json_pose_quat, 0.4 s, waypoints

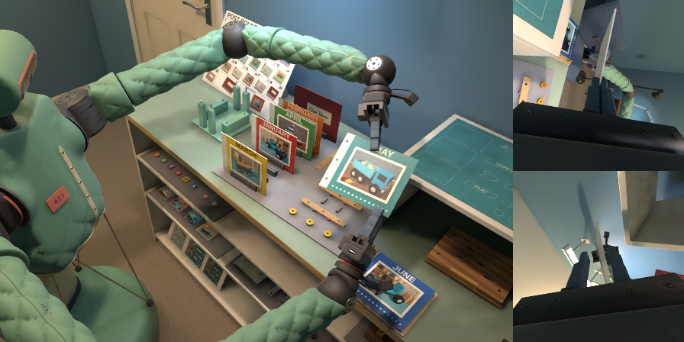R 971 -3 1032, 35 74 58, 30 49 -82, 31. L 947 146 1111, 6 -86 -50, -30 -49 82, 1. Base. Camera 822 -704 1758, -14 73 -67, 98 20 1
{"right": {"position": [0.971, -0.003, 1.032], "rotation": [0.859, -0.452, 0.087, -0.223], "gripper": 0.031}, "left": {"position": [0.947, 0.146, 1.111], "rotation": [0.490, 0.858, -0.118, 0.102], "gripper": 0.001}, "base": [0.000, 0.000, 0.000]}

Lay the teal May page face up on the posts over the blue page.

{"right": {"position": [0.976, 0.006, 1.038], "rotation": [0.858, -0.454, 0.090, -0.221]}, "left": {"rotation": [0.491, 0.857, -0.118, 0.102], "gripper": 0.000}}
